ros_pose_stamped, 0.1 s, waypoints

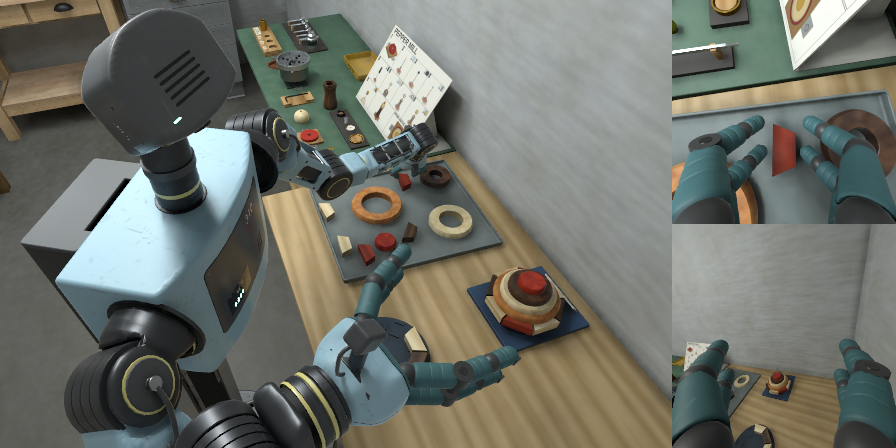R 398 -152 607, 65 76 -7, 75 -65 -11, 112, tips 19 -66 131, 19 66 131, -19 66 131, -19 -66 131. L 325 726 57, -17 47 -86, 94 34 0, 39, tips 19 27 131, 19 -28 131, -19 -27 131, -19 26 130. Base. Camera 354 -407 984, -15 68 -72, 98 20 -2
right_pose: {position: {x: 0.3976, y: -0.1519, z: 0.6071}, orientation: {x: -0.681, y: -0.268, z: -0.602, w: 0.318}}
right_gripper: {position: 0.1117}
right_thumb: {thumb_x: 0.0186, thumb_y: -0.0658, thumb_z: 0.1312}
right_index: {index_x: 0.0186, index_y: 0.0657, index_z: 0.1312}
right_middle: {middle_x: -0.0186, middle_y: 0.0657, middle_z: 0.1312}
right_ring: {ring_x: -0.0186, ring_y: -0.0657, ring_z: 0.1312}
left_pose: {position: {x: 0.3254, y: 0.7256, z: 0.0572}, orientation: {x: -0.555, y: -0.790, z: -0.149, w: 0.214}}
left_gripper: {position: 0.0388}
left_thumb: {thumb_x: 0.0186, thumb_y: 0.0272, thumb_z: 0.1309}
left_index: {index_x: 0.0186, index_y: -0.0278, index_z: 0.1306}
left_middle: {middle_x: -0.0186, middle_y: -0.0265, middle_z: 0.1311}
left_ring: {ring_x: -0.0186, ring_y: 0.0263, ring_z: 0.1305}
base: {forward: 0.0000, left: 0.0000, turn_left: 0.000}

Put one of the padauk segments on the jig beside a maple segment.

right_pose: {position: {x: 0.3979, y: -0.1515, z: 0.6071}, orientation: {x: -0.681, y: -0.268, z: -0.603, w: 0.318}}
left_pose: {position: {x: 0.3261, y: 0.7254, z: 0.0401}, orientation: {x: -0.557, y: -0.789, z: -0.149, w: 0.213}}
left_gripper: {position: 0.0390}
left_index: {index_x: 0.0186, index_y: -0.0276, index_z: 0.1305}
left_middle: {middle_x: -0.0186, middle_y: -0.0263, middle_z: 0.1308}
left_ring: {ring_x: -0.0186, ring_y: 0.0267, ring_z: 0.1305}
